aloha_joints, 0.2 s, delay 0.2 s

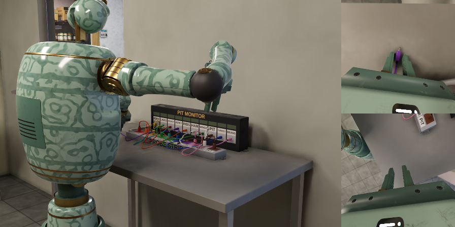R joints 54 85 -31 120 145 -114 -5, 371 -365 1083, 6 29 -96, 98 -20 0, 23. L joints 69 39 -73 51 69 -89 119, 607 490 835, 15 48 -86, 96 -29 0, 23. Torso joints 330. Base. Camera -723 -1220 1311, 71 68 -18, 70 -72 0
[1.210, 0.678, -1.280, 0.890, 1.203, -1.549, 2.069, 0.21, 0.947, 1.491, -0.533, 2.087, 2.538, -1.998, -0.090, 0.21, 0.330, 0.000, 0.000, 0.000]

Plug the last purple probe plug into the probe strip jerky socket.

[1.208, 0.674, -1.281, 0.882, 1.198, -1.542, 2.066, 0.00, 0.950, 1.485, -0.534, 2.086, 2.539, -2.005, -0.083, 0.21, 0.330, 0.000, 0.000, 0.000]
